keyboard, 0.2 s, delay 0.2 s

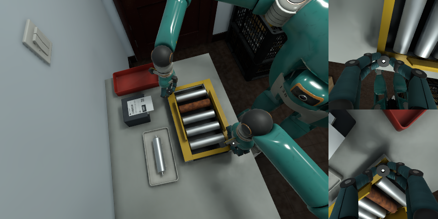R -62 677 399, 1 100 0, 45 -1 89, 18, tips 0 -20 144, 12 16 146, -12 14 145. L 183 674 147, -1 100 -1, -35 0 94, 17, tips 0 21 144, 12 -13 145, -12 -15 146. Base. Camera 1547, -12 90 41, 99 13 0

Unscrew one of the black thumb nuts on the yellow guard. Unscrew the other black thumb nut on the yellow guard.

R> q24 x15 L> q24 x14
